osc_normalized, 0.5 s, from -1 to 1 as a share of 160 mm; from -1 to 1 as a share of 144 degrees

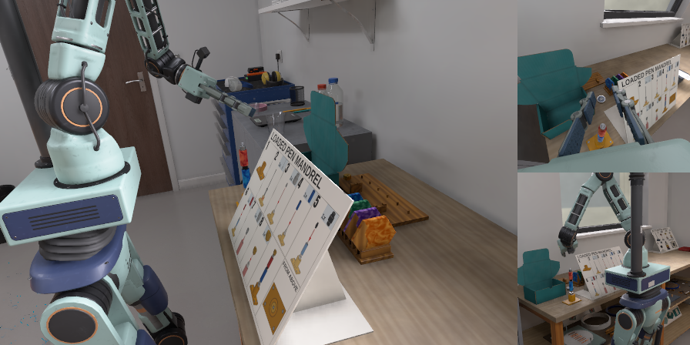R 398 164 303, 71 -52 -48, -42 -86 30, 39. Base. Camera 237 -737 501, 18 90 -39, 97 -23 -9

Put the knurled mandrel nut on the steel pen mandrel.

[0.544, -0.247, -0.016, -0.038, 0.045, 0.127, 0.43, 0.000, 0.000, 0.000]
